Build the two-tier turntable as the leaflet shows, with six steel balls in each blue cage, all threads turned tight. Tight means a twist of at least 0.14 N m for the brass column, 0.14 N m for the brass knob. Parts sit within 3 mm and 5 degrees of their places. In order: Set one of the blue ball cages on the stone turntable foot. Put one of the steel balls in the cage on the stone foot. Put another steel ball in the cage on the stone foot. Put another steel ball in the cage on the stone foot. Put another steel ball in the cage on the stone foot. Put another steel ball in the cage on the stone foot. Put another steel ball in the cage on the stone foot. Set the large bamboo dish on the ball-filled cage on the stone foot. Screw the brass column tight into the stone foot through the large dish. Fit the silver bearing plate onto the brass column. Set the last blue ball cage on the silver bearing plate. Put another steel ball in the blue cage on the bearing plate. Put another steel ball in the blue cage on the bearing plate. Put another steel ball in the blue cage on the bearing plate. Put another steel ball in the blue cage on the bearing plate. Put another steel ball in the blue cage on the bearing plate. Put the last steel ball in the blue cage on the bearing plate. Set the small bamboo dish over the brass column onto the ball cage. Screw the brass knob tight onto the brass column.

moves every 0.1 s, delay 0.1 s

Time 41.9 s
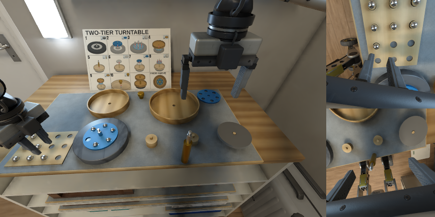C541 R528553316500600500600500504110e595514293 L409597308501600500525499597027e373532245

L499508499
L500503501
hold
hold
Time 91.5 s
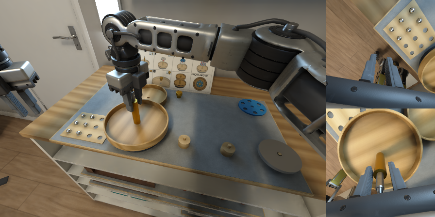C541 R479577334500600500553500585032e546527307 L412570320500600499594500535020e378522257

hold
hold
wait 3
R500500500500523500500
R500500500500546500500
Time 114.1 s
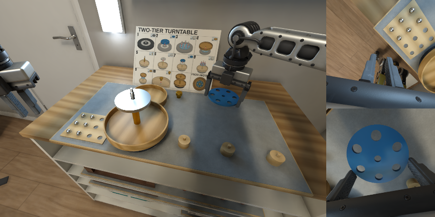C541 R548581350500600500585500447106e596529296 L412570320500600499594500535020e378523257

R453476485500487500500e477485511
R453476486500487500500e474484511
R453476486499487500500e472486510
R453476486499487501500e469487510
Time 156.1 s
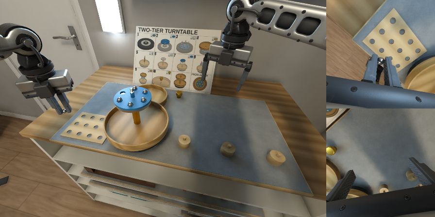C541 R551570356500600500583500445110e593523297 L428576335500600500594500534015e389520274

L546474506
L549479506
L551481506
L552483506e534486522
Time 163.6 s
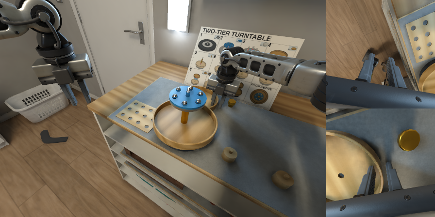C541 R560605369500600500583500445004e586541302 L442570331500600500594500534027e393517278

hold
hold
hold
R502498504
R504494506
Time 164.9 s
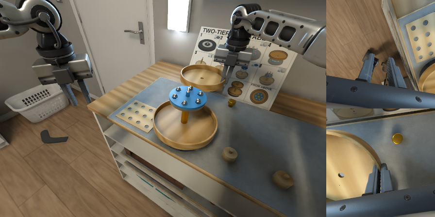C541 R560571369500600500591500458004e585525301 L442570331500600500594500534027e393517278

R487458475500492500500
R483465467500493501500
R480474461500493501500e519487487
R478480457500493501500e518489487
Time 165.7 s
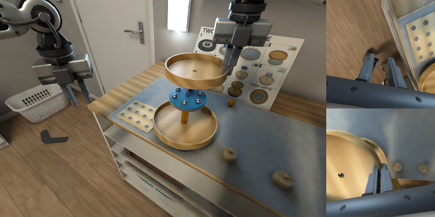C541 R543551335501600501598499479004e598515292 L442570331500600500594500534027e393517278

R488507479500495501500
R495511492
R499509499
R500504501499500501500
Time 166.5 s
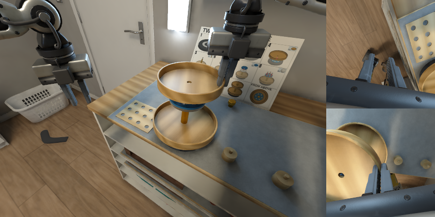C541 R541556331500600500598500482004e599517292 L442570331500600500594500534027e393517278

R500507499
R500508500
R500509500
R500508500
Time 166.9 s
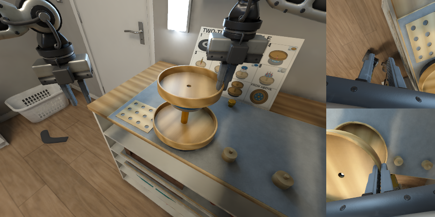C541 R541559331500600500598500482004e600519292 L442570331500600500594500534027e393517278

hold
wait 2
R500500499
R500501499
R500503499
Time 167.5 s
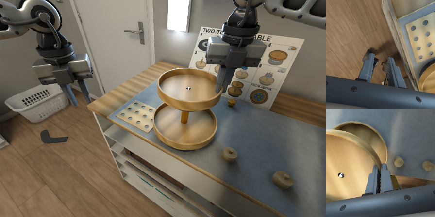C541 R541560331500600500598500482004e600519292 L442570331500600500594500534027e393517278

R500504500
R500505500
R500505500
hold
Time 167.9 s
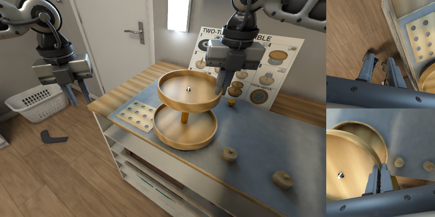C541 R541562331500600500598500481004e600520292 L442570331500600500594500534027e393517278

hold
hold
R500500500501500500516
hold
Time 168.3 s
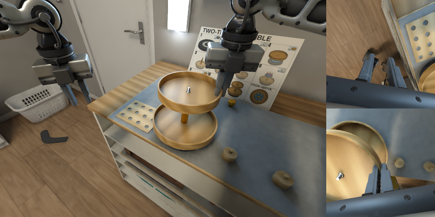C541 R541563331500600500598500482004e600520292 L442570331500600500594500534027e393517278

hold
hold
hold
hold
R500493500
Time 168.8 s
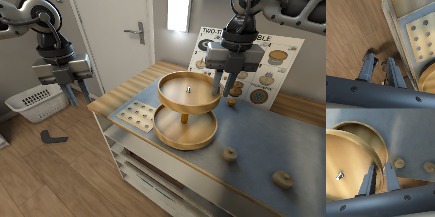C541 R541562331500600501598500482020e601520292 L442570331500600500594500534027e393517278

R501486501500500500503
R505478506500501500500
R511476512499503500506
R522486524499503500500e499493498
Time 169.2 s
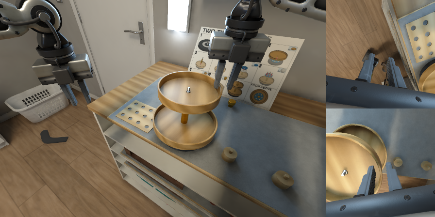C541 R543554333500600500598500480029e600517291 L442570331500600500594500534027e393517278

R532501535500503500504
R537512540500503500500
R536517539500503500505
R535521538
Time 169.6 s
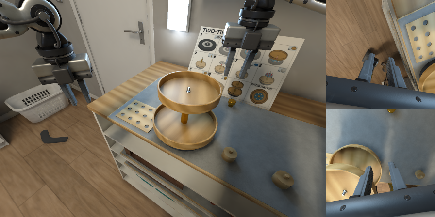C541 R558557349500600499597500475038e599519292 L441570331500600500594500534027e393517278

R534525537501503499507
R531532534501504499500
R528538530500504500506
R522545524500503500500
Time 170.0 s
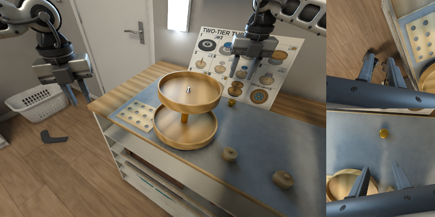C541 R573572364499600499595500470051e596525296 L442570331500600500594500534027e393517278

R517549519501503499505
R510550512501503499500
R505547506500503500500
R501535502
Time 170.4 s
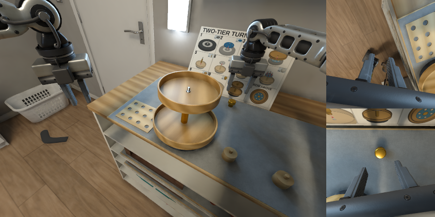C541 R576590369500600499594500466056e593534299 L442570331500600500594500534027e393517278

R500521501
R500509500
hold
hold
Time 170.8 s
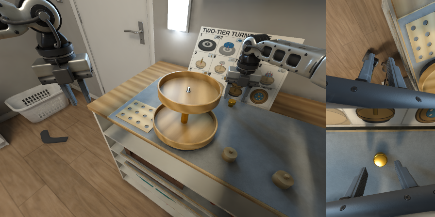C541 R576596369500600499594500466056e593537299 L442570331500600500594500534027e393517278

R500500500
R500501501
R502504503501501500500
R503507506
R503513505
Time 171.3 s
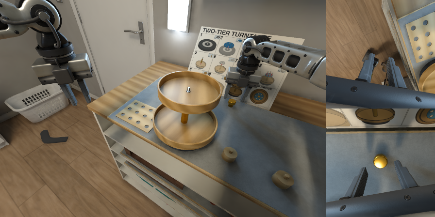C541 R577598370500600500594500465056e592538299 L442570331500600500594500534027e393517278

R501517503
R500517501
R500513500
R501507500
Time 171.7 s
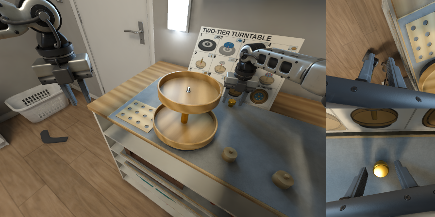C541 R577605371500600500594500465056e590541300 L442570331500600500594500534027e393517278

hold
R500500500
R500500500500500500467
R500500500
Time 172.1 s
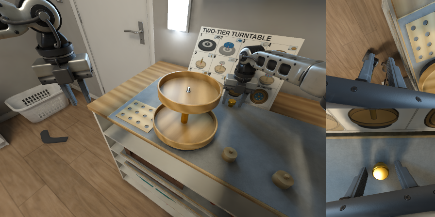C541 R578605371500600500594500465039e590541300 L442570331500600500594500534027e393517278

hold
hold
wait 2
R500493500
R500485500500498500500
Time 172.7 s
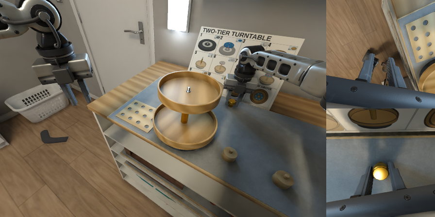C541 R578604371500600500594500465031e590541300 L442570331500600500594500534027e393517278

R499471499501496500500
R496459498500493500500
R492450496500491500500
R488449493500490500500
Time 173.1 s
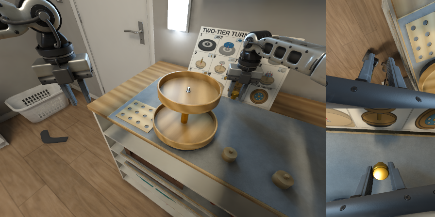C541 R576588370500600501597500474031e592533299 L441570331500600500594500534027e393517278

R483450488500489500500
R477453485499489500500e501475496
R471457483499489500500
R467461481500489500500
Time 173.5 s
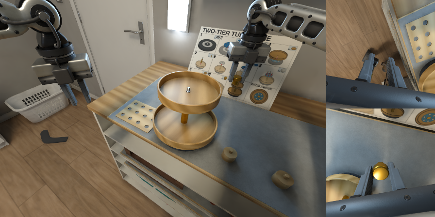C541 R567568364500600500600500490031e593524297 L442570331500600500594500534027e393517278

R464466478500490500500
R462469476500491500500
R460474474499491500500
R458477474499492500500
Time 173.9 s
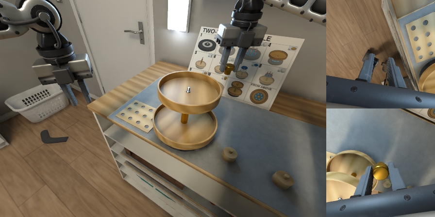C541 R550555354500600501600500505031e591517297 L442570331500600500594500534027e393517278

R456480474500493500500
R456482473500492500500e486486502
R455486472500491500500e483481501
R456492473499489500500e482483501
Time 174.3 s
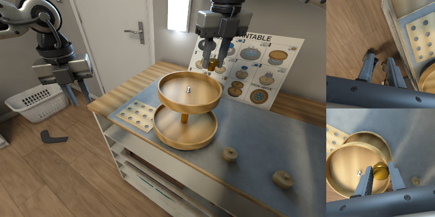C541 R532547342501600501599499517031e585511298 L442570331500600500594500534027e393517278

R463505477499487500500
R474517484500487501500
R487520492500491501500
R496516498
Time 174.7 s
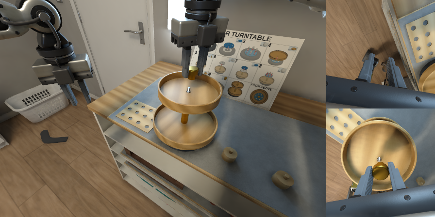C541 R520552335500600501594499533031e581511299 L442570331500600500594500534027e393517278

R499509500
R500503500500500500500
hold
hold
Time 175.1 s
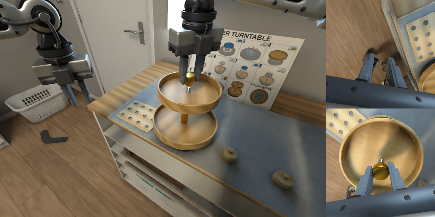C541 R520555335500600500594500534031e581513300 L442570331500600500594500534027e393517278

R501502501
R502504501499500500500
R502507500
R501508500
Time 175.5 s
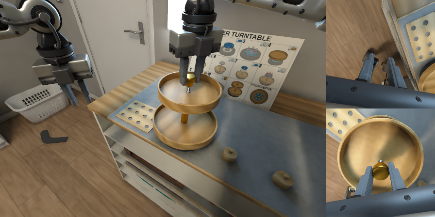C541 R520556335500600500594500534031e582514300 L442570331500600500594500534027e393517278

R500508500
R500506500
R500504500
hold
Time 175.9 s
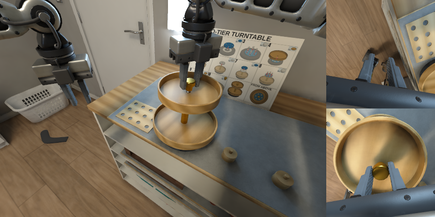C541 R520559335500600500594500534031e582515300 L442570331500600500594500534027e393517278

hold
R501501500500522500500
R501501500500545500500
R501501500500554500500e500492497
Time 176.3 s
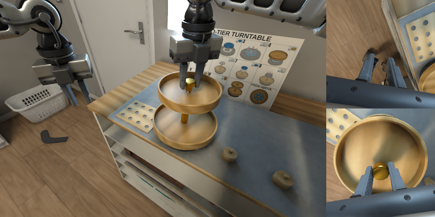C541 R520559335500600500600500493031e582514300 L442570331500600500594500534027e393517278

R501501500500555500500
R501501500500555500500
R501501501500555500500
R501501500500555500500e499491497
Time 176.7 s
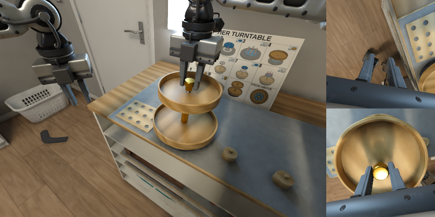C541 R520559335500600499564500423031e582511299 L442570331500600500594500534027e393517278

R501500500500556499500
R501500500500556499500
R501500500500555500500
R501500500500555500500e499490496
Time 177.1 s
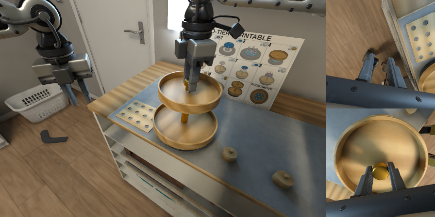C541 R520559335500600500498500400031e582507298 L442570331500600500594500534027e393517278

R501500500500555499500
R501500500500555499500
R501500500500555500500
R501500500500555500500e497489495
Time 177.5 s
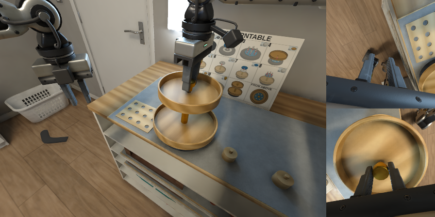C541 R520559335500600500427500432031e581504296 L442570331500600500594500534027e393517278

R501500500500555499500
R501500500500555499500
R501500500500555500500
R501500500500555499500
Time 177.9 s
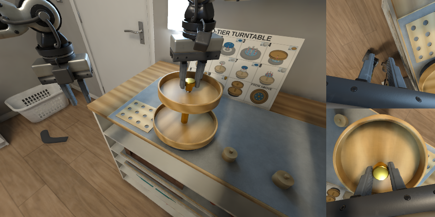C541 R520559335499600500400499506031e580499294 L442570331500600500594500534027e393517278

R501500500500555499500e493487495
R501500500500555500500
R501500500500555499500
R501500500499555499500
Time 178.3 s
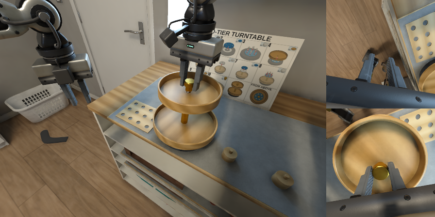C541 R520559335500600500436500577031e577495292 L442570331500600500594500534027e393517278

R501500500500555500500e491486493
R501500500500555500500
R501500500499551499510
R501500500499533499509
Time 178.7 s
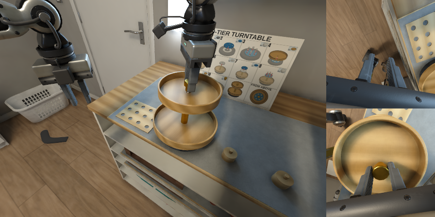C541 R520559335500600500509500600038e574489289 L442570331500600500594500534027e393517278

hold
hold
R499500500500496500500
R499500500500477500500
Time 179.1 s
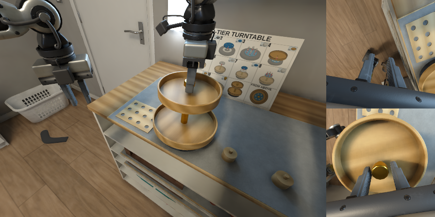C541 R520559335500600499518501598040e573489289 L442570331500600500594500534027e393517278

R500500500500456500500
R501500500500446501500
R500500500500444501500
R500500500500444500500e506510505
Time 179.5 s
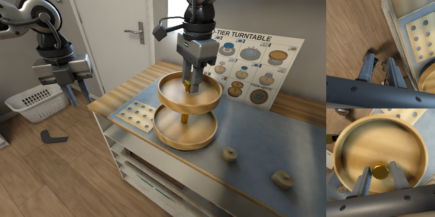C541 R520559335500600499440500580040e577494292 L441570331500600500594500534027e393517278

R500500500500444500500
R500500500500444500500
R500500500500444500500
R500500500500444500500
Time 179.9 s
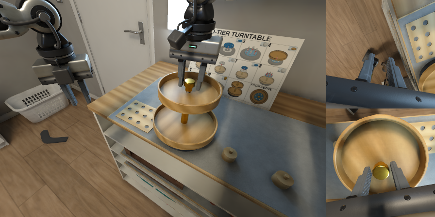C541 R520559335500600499402500521040e579499294 L441570331500600500594500534027e393517278

R500500500500444501500e504509504
R500500500500443501500
R500500500500443500500
R500501500500444500500
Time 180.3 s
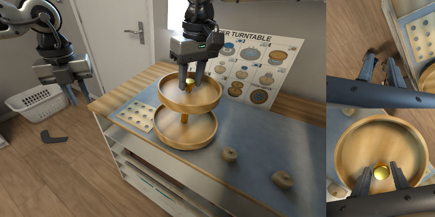C541 R520559335500600500425500433040e581503296 L442570331500600500594500534027e393517278

R500501500500444500500
R500500500500444500500e501507503
R500500500500444500500
R500500500500444501500
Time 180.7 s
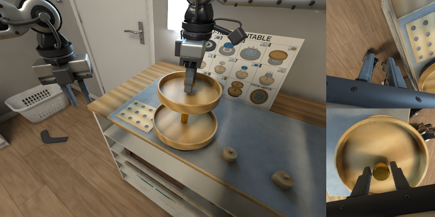C541 R520559335500600500498500400040e582507297 L442570331500600500594500534027e393517278

R500500500500444501500
R500500500500444500500
R500500500500444500500e500505502
R500500500500444500500
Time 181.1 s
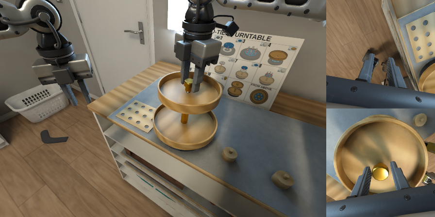C541 R520559335500600500572500431040e582511299 L442570331500600500594500534027e393517278

R500500500500444500500
R500500500500443500500
R500500500500443500500
R500500500500444500500e500505502
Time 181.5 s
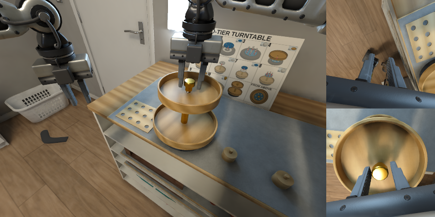C541 R520559335500600500600500497040e582514300 L442570331500600500594500534027e393517278

R500500500500444500500
R500500500500444500500
R500501500500448500500
R500500500500467500500
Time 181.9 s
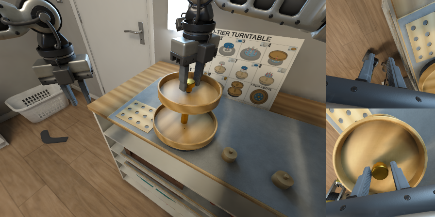C541 R520559335500600500572500570040e582517301 L442570331500600500594500534027e393517278

R500500500500487500500
hold
R499500500500500500483
hold
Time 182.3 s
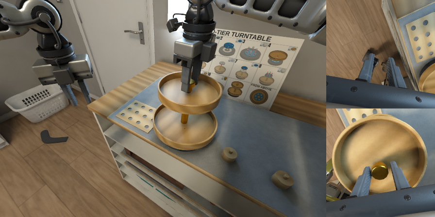C541 R520559335500600500563500578031e582517301 L442570331500600500594500534027e393517278

hold
hold
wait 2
R500500501500523500500e500494498
R500500501500546500500
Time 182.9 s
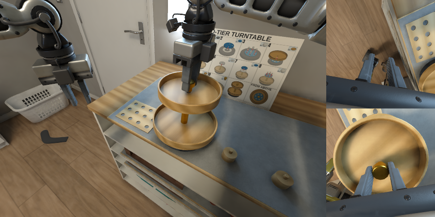C541 R520559335500600500566500575031e582517301 L442570331500600500594500534027e393517278

R500500501500556500500
R501500501500557500500
R501500501500557499500
R501500501500557499500e499491497
